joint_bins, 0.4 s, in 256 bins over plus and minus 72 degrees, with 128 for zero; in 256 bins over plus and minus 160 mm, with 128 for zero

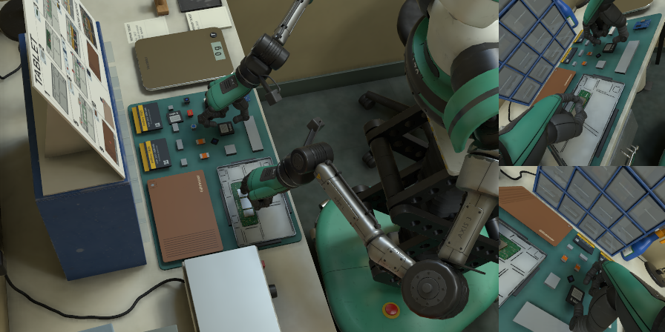R joints 42 50 -58 118 24 -70 57, 479 -142 28, -1 0 -100, 100 8 -1, 22, tips 17 21 107, 17 72 108, 6 43 74, -10 40 66, -22 39 59. L joints 49 47 -68 122 35 -71 45, 412 75 28, -12 6 -99, -89 43 14, 0, tips 32 -78 94, 29 -110 121, 5 -41 64, -10 -38 59, -22 -37 55. Torso joints 228. Base. Camera 604 914 1370, -10 -57 -82, -99 15 1

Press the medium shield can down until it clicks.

128 128 128 128 128 128 128 58 128 128 128 128 128 128 128 128 128 128 128 128 128 128 128 128 128 128 128 128 128 128 0 128 128 128 128 128 128 128 128 128 128 128 128 128 128 128 128 128 128 128
